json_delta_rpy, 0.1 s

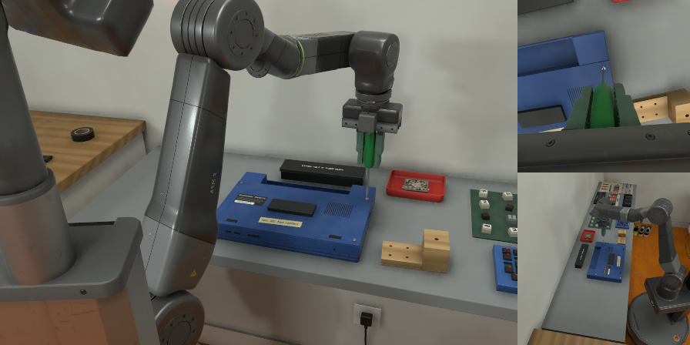R 436 -396 965, 0 0 -100, -42 -91 0, 24. Base. Camera -486 -192 1438, 88 3 -47, 0 -100 -5

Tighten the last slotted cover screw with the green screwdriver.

{"arm": {"position": {"x": 0.1, "y": 0.0, "z": 0.0}, "rotation": {"roll": 0.0, "pitch": 0.4, "yaw": -11.6}, "grip": 0.00}}
